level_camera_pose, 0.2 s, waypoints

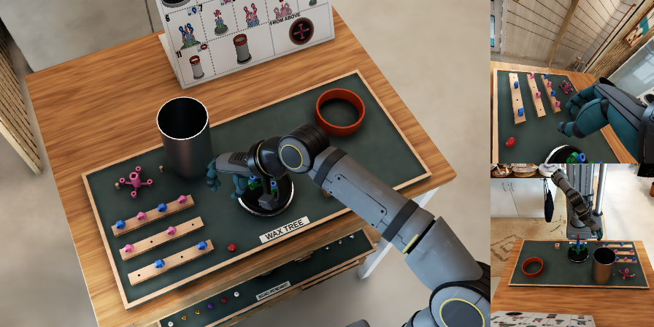R -41 822 387, -16 97 -16, -87 -6 50, 27, tips 12 20 105, 20 59 105, 6 59 106. Base. Camera 968, 0 88 47, 100 1 0
R490705347484597484413494550027t500500500i500500500m500500500 B500500500

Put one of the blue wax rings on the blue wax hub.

R479707339489599492406492532027
